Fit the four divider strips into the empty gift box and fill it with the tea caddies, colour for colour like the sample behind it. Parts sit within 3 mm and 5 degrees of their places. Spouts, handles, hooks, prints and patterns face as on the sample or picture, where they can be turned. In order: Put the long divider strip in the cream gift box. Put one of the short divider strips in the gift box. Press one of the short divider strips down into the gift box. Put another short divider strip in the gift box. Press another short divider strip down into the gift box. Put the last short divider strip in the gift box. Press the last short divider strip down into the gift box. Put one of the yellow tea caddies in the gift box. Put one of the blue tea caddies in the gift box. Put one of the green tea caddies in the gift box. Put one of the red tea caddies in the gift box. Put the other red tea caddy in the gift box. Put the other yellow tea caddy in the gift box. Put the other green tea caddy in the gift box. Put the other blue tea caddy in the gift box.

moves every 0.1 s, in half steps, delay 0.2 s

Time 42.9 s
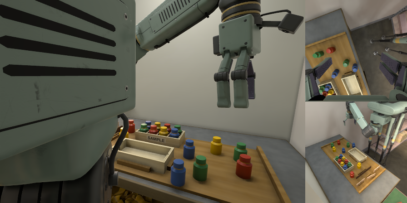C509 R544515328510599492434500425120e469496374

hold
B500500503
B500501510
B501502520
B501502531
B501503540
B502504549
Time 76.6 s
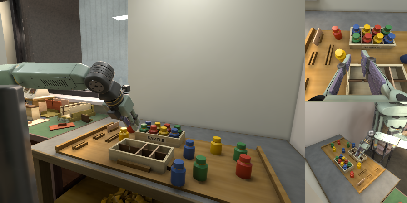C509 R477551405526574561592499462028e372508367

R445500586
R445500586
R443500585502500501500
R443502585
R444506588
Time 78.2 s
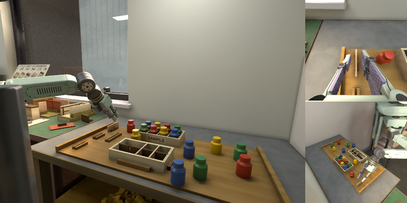C509 R446557453526574562592500462028e358522361

R501530498
R500532500
R500530500
R500524500500500500472
R500516500
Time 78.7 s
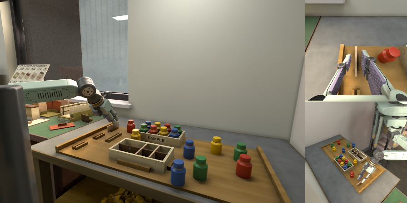C509 R446563453525575562592500462028e358525361

R500510500
hold
hold
hold
hold
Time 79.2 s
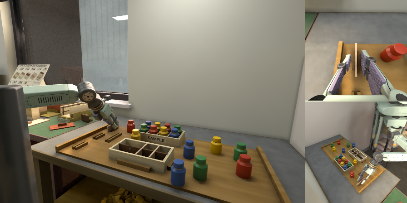C509 R446568453525575562592500462028e358527361

hold
hold
hold
hold
hold
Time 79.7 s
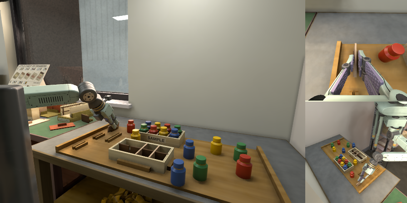C509 R448568452526575561592499461011e358528361

hold
hold
hold
hold
hold
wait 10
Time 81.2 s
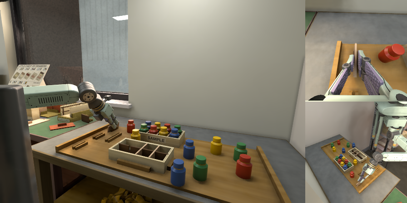C509 R447568452527574561592498462010e358528361

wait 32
R490498502503500504510
R490498502503500504508
R492498503
hold
R497500501498500504500
R496498503495500504500
R495496504493500505500
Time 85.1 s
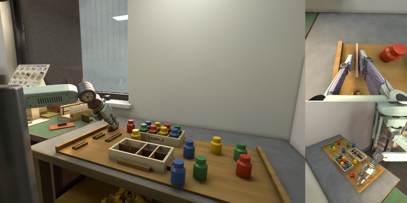C509 R447567452526574562593499462019e358528361

R494496504491500504500
hold
R500498500497500501500
hold
hold
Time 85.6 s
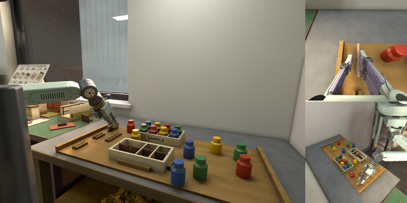C509 R446567453524578558592500462018e360525362

R500500500500500500482
hold
hold
hold
hold
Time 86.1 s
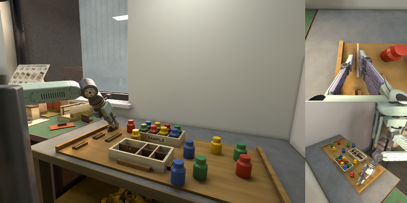C509 R446567453523579557592500462012e360525363

hold
hold
hold
hold
hold
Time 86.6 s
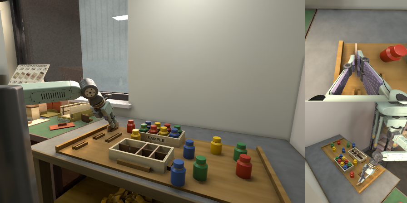C509 R446567453524579557592500462004e360525363

R497484501
R497468501
R501460494
R509462482
R522468457
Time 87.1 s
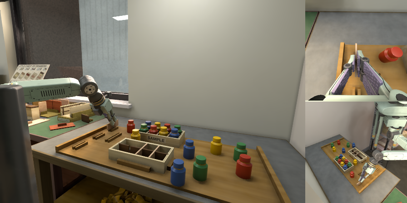C509 R446562453523579557593500462004e360524363

R534472434
R543476416
R546482409
R546484406
R545484408
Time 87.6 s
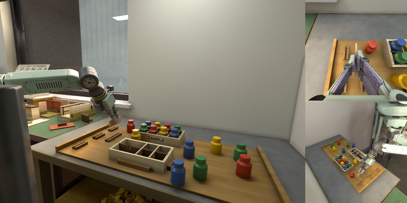C509 R454554437523578558593500462004e359517361

R548482406
R546482409497498501500
R547482407
R546484405
R546486409
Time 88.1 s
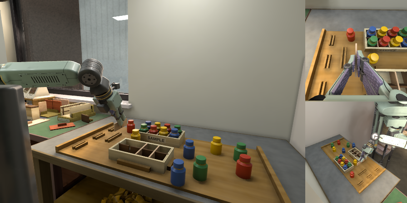C509 R466550412523579557593500463004e362510361

R543494416
R535512432
R525528450
R515536472
R506534488
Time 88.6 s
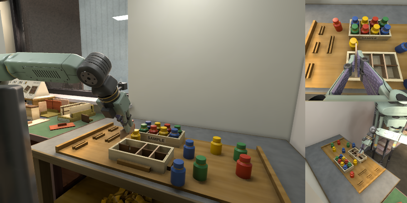C509 R477549390523579557593500463004e372501365

R502520496
hold
hold
hold
R500504500
R502510501
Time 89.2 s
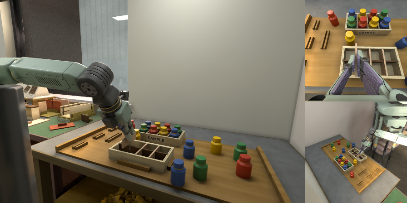C509 R478555387523579557593500463004e375502367

R502512501
R500514500
R500516500
R500516500
R501520498
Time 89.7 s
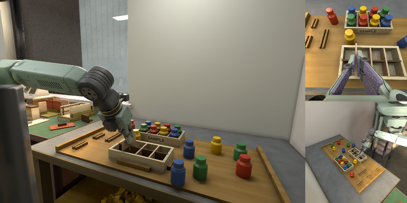C509 R478558387523579557593500463004e376503368

R500524500
R500526500
R500524500
R500518500
R500518500497500501510
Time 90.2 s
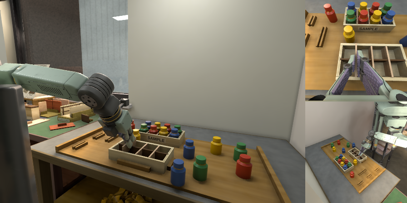C509 R479562387523578558593500463004e376505369

R497512501497500501508
R500498504
R500492500
R500496500
R500498500
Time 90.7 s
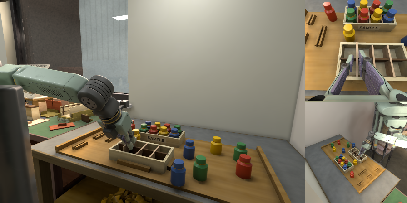C509 R478563387523579557593500463014e376506369

hold
hold
hold
R500490500
R500478500e497484492
R503474499
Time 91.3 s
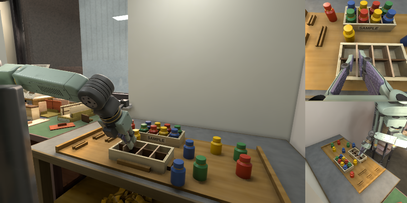C509 R478562387523579557593500463014e376505369

R506478496
R514486494
R520496492
R513504496
R505508498
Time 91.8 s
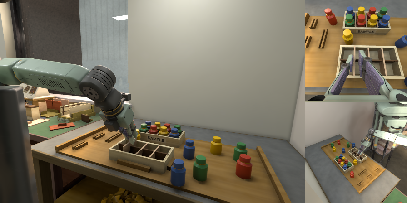C509 R481557386523579557593500463014e377502368

R500512500
R500514500
R500516500
R500520500
R499524502
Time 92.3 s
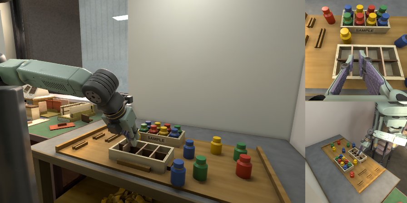C509 R482559386523579558593500463014e380502370

R499524502
R500524500
R502528501
R502520501
R500516500
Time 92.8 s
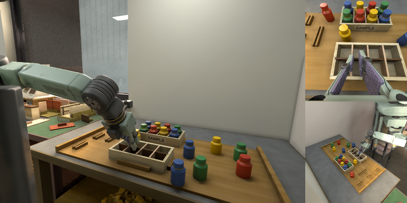C509 R482563386523578558593501463014e380503370

hold
hold
R499494502
R499474506496502498500
R499458524502504496500
R497454546509504496538
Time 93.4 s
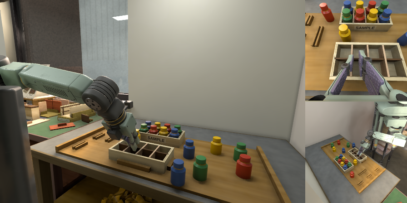C509 R482562385522578558593501463014e380503370

R498458569512508495500
R497460584515510492500
R496468583515510492500
R497478572514508494500
R497494550512506495500
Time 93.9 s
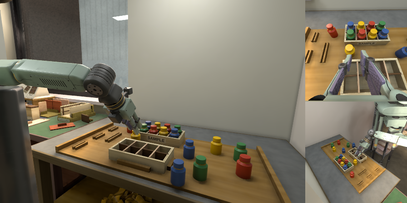C509 R481551400529573562590500457029e373504367

R499508529
R499508511503502499500
R501504503
hold
hold
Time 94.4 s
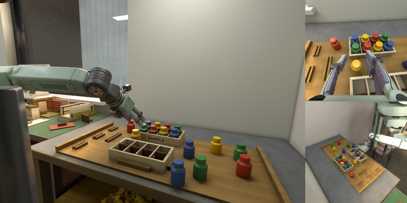C509 R481550412535566566588500453052e369508366

R501516498
R501532498501500498500
R500538500
R500534500500500500460
R501522498500500500460
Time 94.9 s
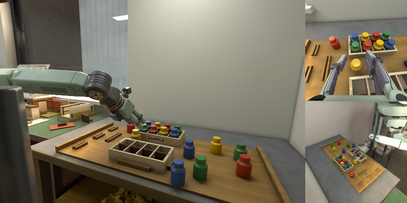C509 R481553412536566566588500453052e369511366

R500510500500500500460
R500504500500500500460
R500502500500500500461e503492499
R500500500
hold
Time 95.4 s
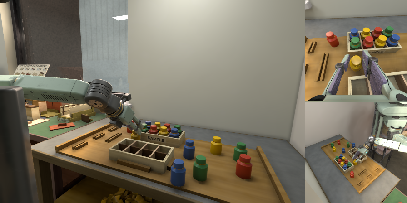C509 R481558412536566566588500453031e369514367

hold
hold
R500480500
R501460498
R503438490
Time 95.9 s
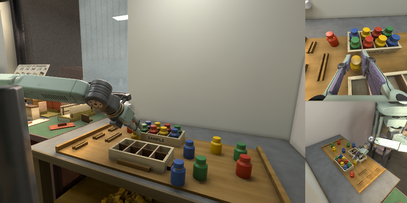C509 R481558412536566566588500453027e369513367

R506428480500502500500
R510440463500508500500
R515462445502510501500
R519492429500512500500
R521512423500514500500
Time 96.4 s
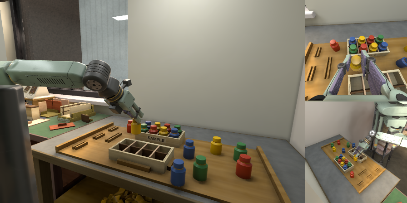C509 R482543407537566565587500451027e369505364

R518524442500510500500
R510526467500506500500
R505518487
hold
hold
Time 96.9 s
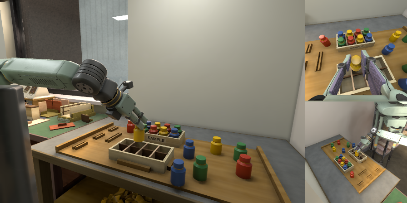C509 R487546391543566562582500443027e370504365

hold
R500510500
R500522500
R500530500
R500534500e500510504
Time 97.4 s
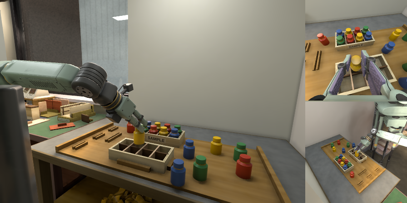C509 R487548391543566562582500443027e370505366

R500534500
R500530500
R498520499
R498510499500500500510
R500504500499500502508
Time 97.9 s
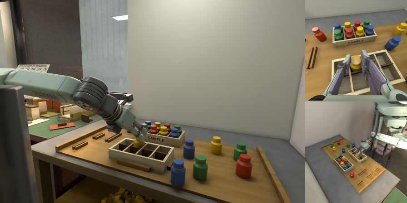C509 R487556391543566562582500442027e371509367

R500502500
hold
hold
hold
R501484498500500500517
R504468497
